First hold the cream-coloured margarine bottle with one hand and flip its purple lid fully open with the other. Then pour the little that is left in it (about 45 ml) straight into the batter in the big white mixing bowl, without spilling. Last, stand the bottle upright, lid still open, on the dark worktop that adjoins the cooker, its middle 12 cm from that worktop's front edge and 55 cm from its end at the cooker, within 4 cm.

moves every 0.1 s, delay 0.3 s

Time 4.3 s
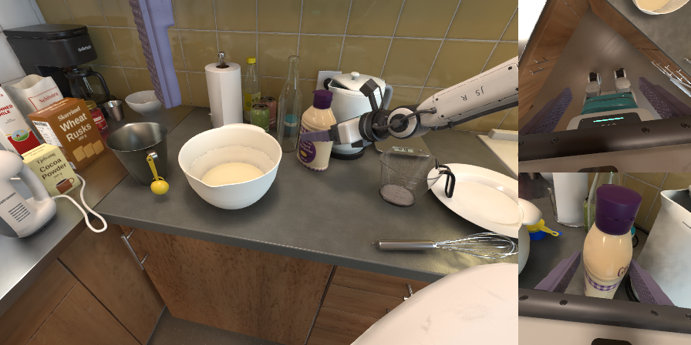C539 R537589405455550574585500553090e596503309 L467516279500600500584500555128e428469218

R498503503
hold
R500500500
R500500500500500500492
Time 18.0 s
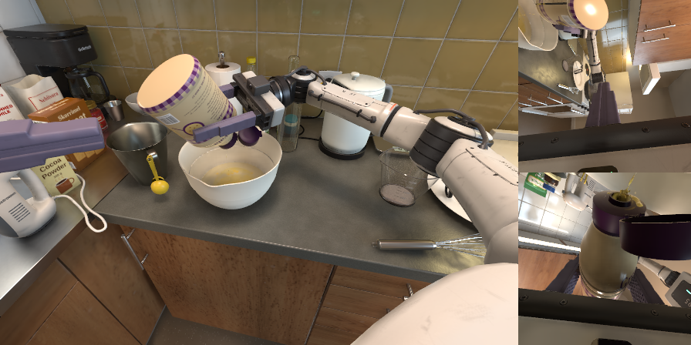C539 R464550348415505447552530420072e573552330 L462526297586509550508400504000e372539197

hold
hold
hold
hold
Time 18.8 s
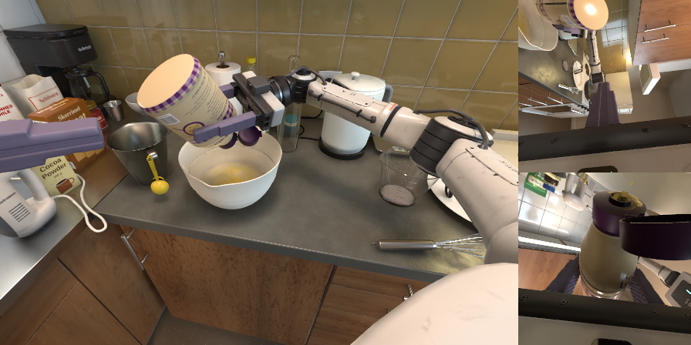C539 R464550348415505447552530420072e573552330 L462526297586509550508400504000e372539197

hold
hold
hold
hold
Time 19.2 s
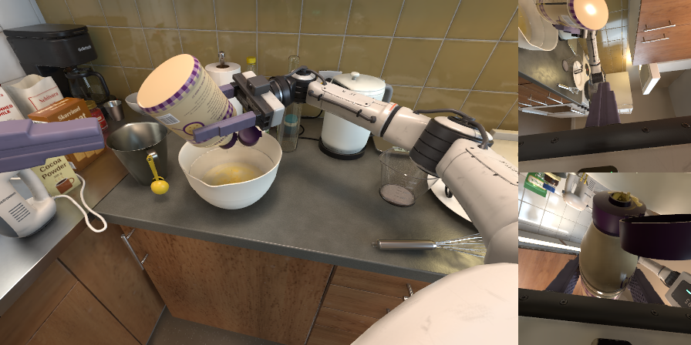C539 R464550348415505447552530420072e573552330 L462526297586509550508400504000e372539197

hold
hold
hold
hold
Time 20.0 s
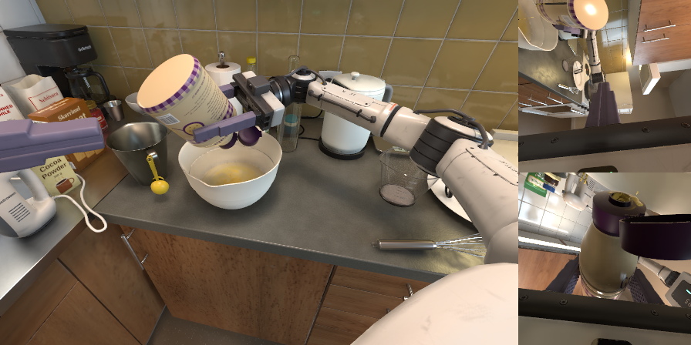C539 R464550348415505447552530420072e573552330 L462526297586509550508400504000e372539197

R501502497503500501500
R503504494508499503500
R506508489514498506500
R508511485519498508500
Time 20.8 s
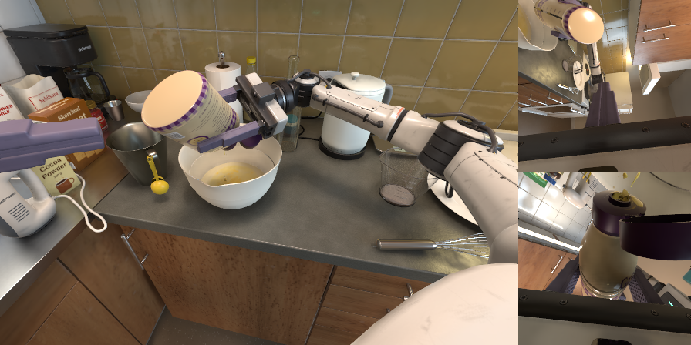C539 R466554343416510447549554432072e579554328 L462526297586509550508400504000e372539197

R510504489530494513500
R509504492530493512500
R509505495529493512500
R510504498529493512500
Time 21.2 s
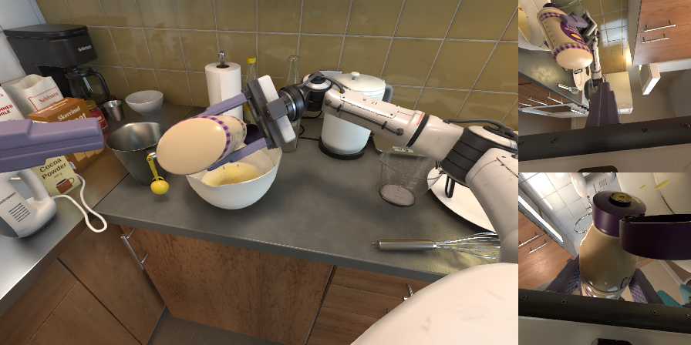C539 R471557336417518447539586467072e586553325 L462527297586509550508400504000e372539197

R514502501528494511500
R520500502526497508500
R528499501524501505500
R537496500523504503500
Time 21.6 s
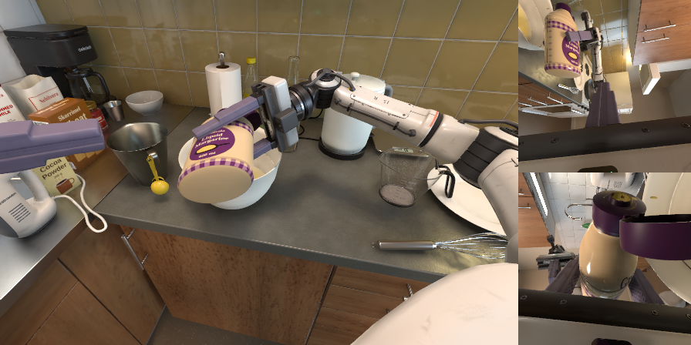C539 R475559334418526449523596513072e590553323 L462527297586509550508400504000e372539197

R544495500521507502500
R547495500520509500500
R546500503520510499500
R543507507522511498500e531462444
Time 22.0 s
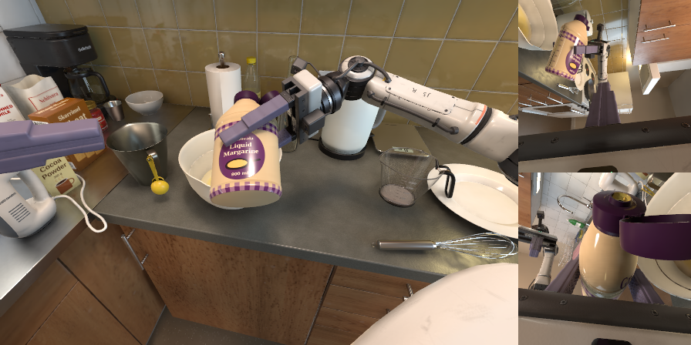C539 R489558335414537464517587547072e607544310 L462527297586509550508400504000e372539197

R538518513524512496500
R534526519526512494500
R532533523527512492500
R530536524527513491500
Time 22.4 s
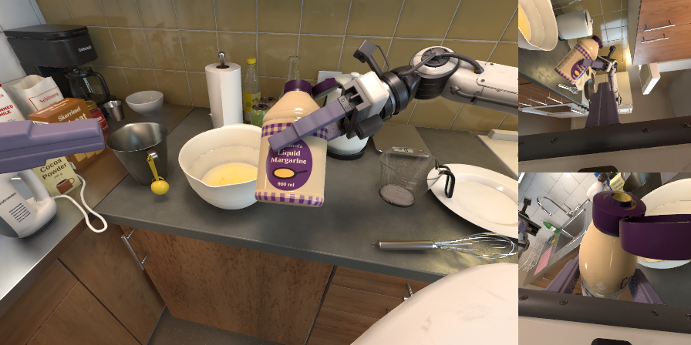C539 R509560337412546492529567569072e622527286 L462527297586509550507400504000e372539198

R529536524526513490500
R527534522524512489500
R523531518519509490500
R517526513514507493500
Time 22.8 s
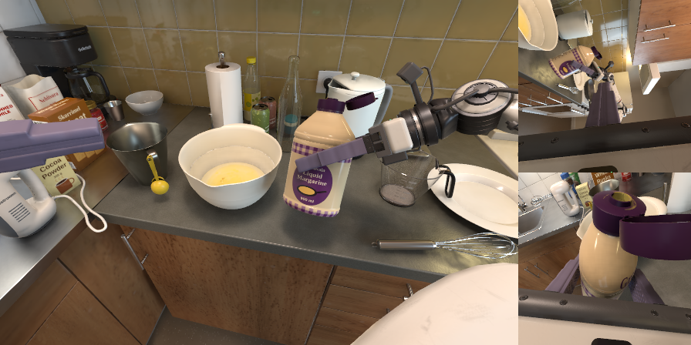C539 R522574347419552529549531581072e625521271 L462527297586509550508400504000e372539198

R510521508508505496500
R505516503503502498500
R502511501
R501506501
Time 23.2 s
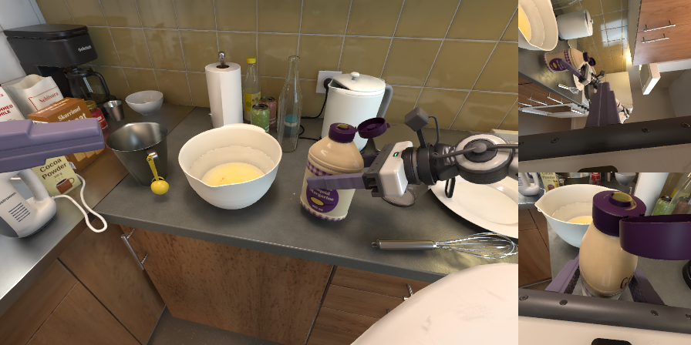C539 R531587354431550553562502579072e624519271 L462527297586509550508400504000e372539197

R501502501500501499500
R500501500
R499500499500500500500
L500500500
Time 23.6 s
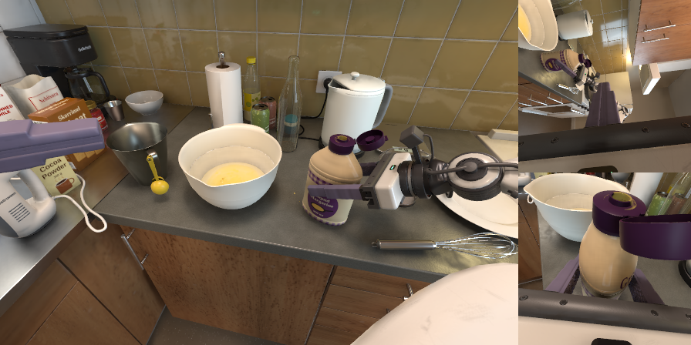C539 R532591355432550554562500578072e624520273 L462527297586509550508400504000e372539197

hold
hold
hold
hold
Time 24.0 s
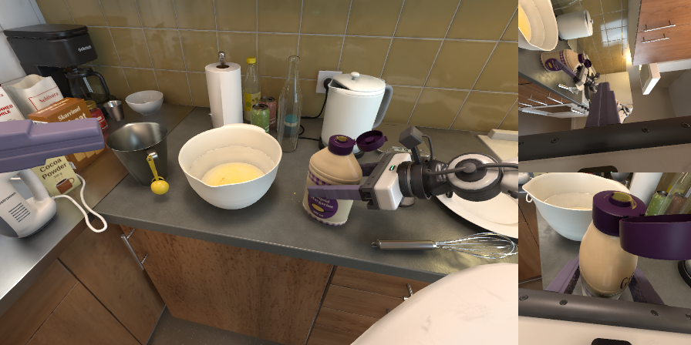C539 R532591354433550554563500578072e624519273 L462527297586509550508400504000e372539197

R500500500500500501538
hold
hold
hold
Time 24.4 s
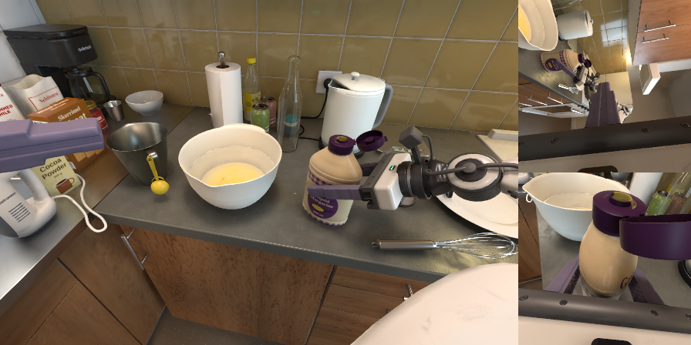C539 R532591354433550554563500578072e624520272 L462527297586509550508400504000e372539197

hold
hold
R502499500
R505496498500499500500
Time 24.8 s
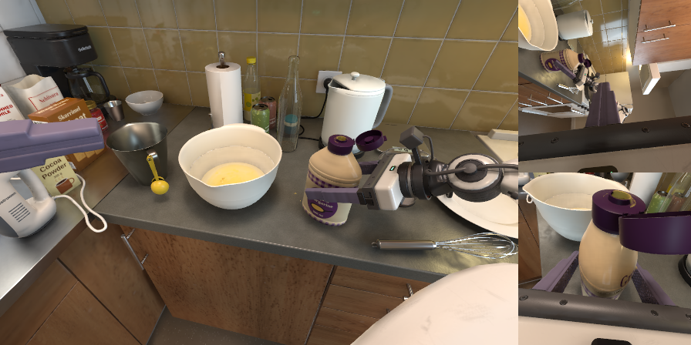C539 R532591354432550554563500578110e625521272 L462527297586509550508400504000e372539197

R511492494500497499500
R518487490501495499500
R524483486500494500500
R529479482500492501500
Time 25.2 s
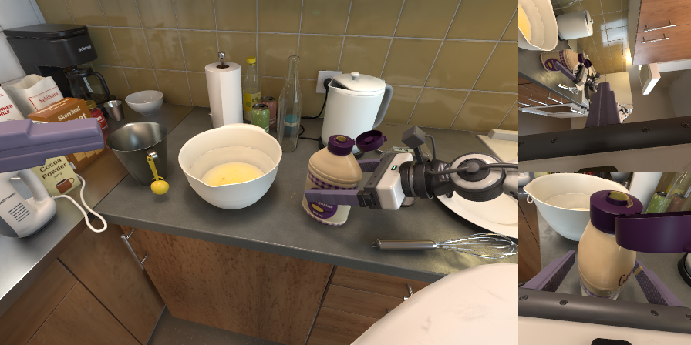C539 R534590354432550553562500579110e626523267 L462527297586509550508400504000e372539197

R531477481500491500500
R528479483500492500500
R523484486500493500500
R516489491500495500500
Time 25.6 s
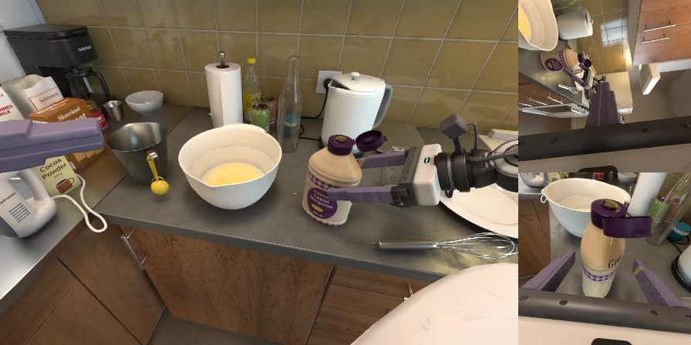C539 R545582347427550546553500585110e628533248 L462527297586509550508400504000e372539197

R509493495499497500500
R504497498
R501499500500500500500
hold
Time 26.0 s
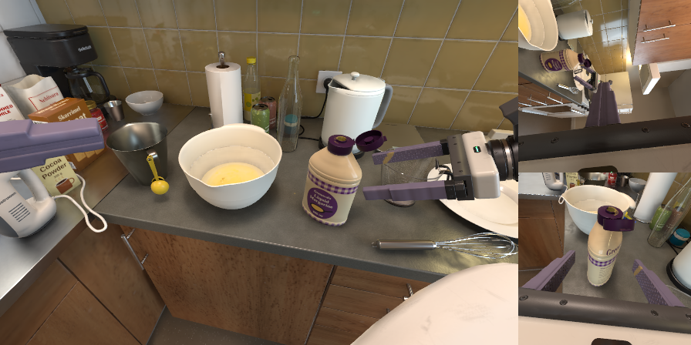C539 R554576342423550540546500589110e627535243 L462527297586509550508400504000e372539197

hold
hold
hold
hold
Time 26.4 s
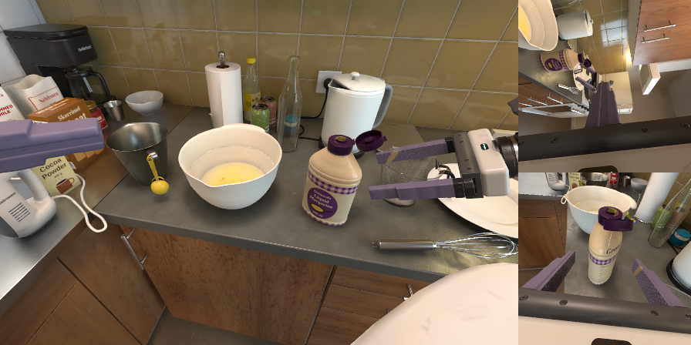C539 R554575341423550539545500589110e627535243 L462527297586509550508400504000e372539197

hold
hold
hold
hold
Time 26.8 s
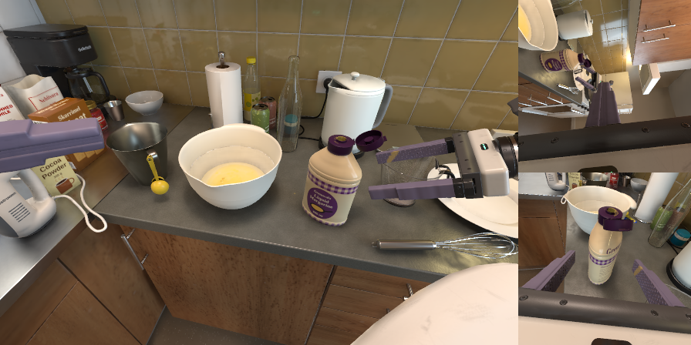C539 R554575341423550539545500589110e627535243 L462527297586509550508400504000e372539197

hold
hold
hold
hold
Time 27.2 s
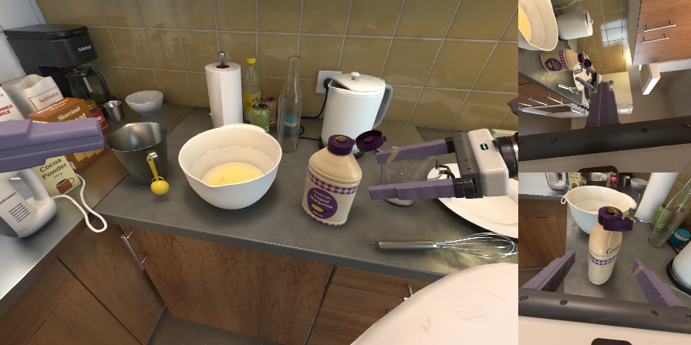C539 R554575341423550539545500589110e627535243 L462527297586509550508400504000e372539197

hold
hold
hold
hold
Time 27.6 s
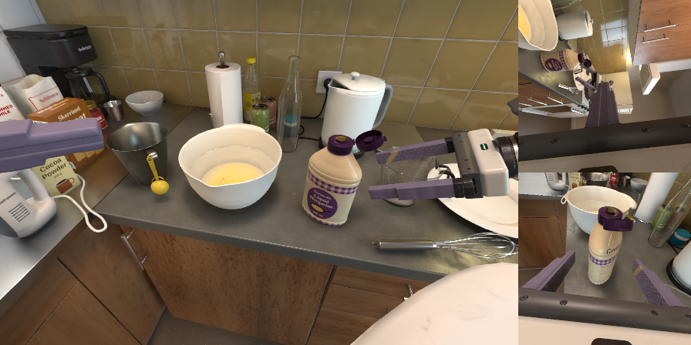C539 R554575341423550539545500589110e627535243 L462527297586509550508400504000e372539197

hold
hold
hold
hold
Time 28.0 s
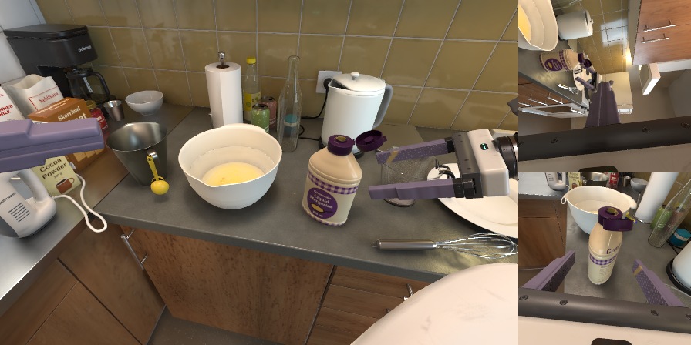C539 R554575341423550539545500589110e627535243 L462527297586509550508400504000e372539197

done
